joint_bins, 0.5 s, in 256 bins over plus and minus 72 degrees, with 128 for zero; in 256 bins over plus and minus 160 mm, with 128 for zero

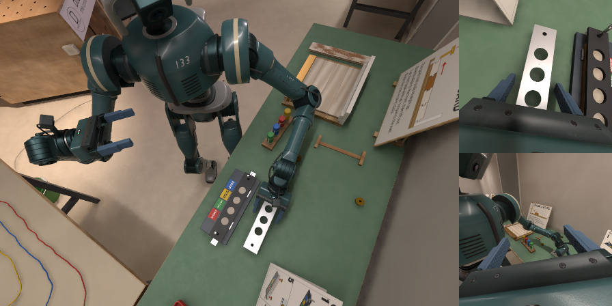R joints 41 22 -8 120 -59 84 -41, 321 -63 1249, -30 95 -7, 92 31 25, 110. L joints 3 48 -16 108 -131 53 -4, 478 284 842, 57 -30 -77, -46 -89 0, 80. Torso joints 435. Base. Camera 597 253 1663, -42 -12 -90, -1 99 -13

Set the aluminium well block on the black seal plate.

128 128 128 128 128 128 128 255 127 128 128 127 128 127 127 92 128 128 128 128
